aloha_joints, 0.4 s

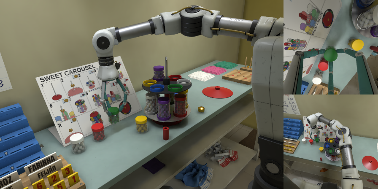R joints 106 -10 -109 50 -68 82 59, 585 208 101, 0 0 -100, -100 4 0, 43, tips 0 -28 199, 24 14 199, -24 15 199. Torso joints 286. Base. Camera -123 618 527, 71 -58 -41, -65 -76 -6
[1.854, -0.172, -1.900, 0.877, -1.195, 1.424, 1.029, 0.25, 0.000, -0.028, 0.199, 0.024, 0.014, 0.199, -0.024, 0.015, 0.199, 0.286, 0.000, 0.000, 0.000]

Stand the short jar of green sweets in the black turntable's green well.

[2.022, -0.135, -1.848, 0.898, -1.096, 1.554, 1.013, 0.16, 0.000, -0.013, 0.195, 0.004, 0.002, 0.192, -0.004, 0.002, 0.192, 0.285, 0.000, 0.000, 0.000]
